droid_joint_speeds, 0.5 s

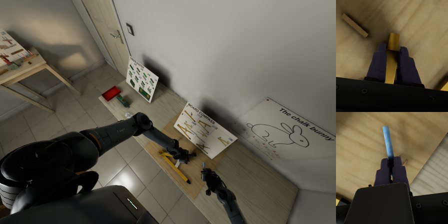R joints 15 39 -66 84 -21 -38 51, 368 -194 51, 28 14 -95, 58 -81 6, 8. L joints 46 9 -119 64 -11 -18 -109, 365 -45 34, 20 -41 -89, -89 -45 0, 21. Torso joints 677. Base. Camera 210 39 1010, 36 28 -89, 61 -79 0

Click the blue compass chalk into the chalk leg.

[0.41, -0.11, -0.27, -0.38, -0.40, 0.57, -0.89, 0.94, 0.00, 0.00, 0.00, 0.00, 0.00, 0.00, 0.00, 1.00, -0.001, 0.000, 0.000, 0.000]
